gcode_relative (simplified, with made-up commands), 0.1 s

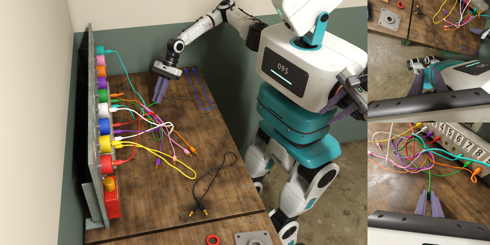R 406 -460 41, 52 23 -82, 41 -91 0, 12. L 164 221 339, 3 -41 -91, 4 -91 41, 28. Base. Camera 896 660 953, -37 -66 -65, -87 49 0

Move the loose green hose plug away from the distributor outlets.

T1 G91 G1 X-12.0 Y-8.2 Z-0.9 A-0.5 B1.0 C1.9 S0.4
T2 G91 G1 X0.0 Y0.0 Z0.0 A0.0 B0.0 C0.0 S28.7
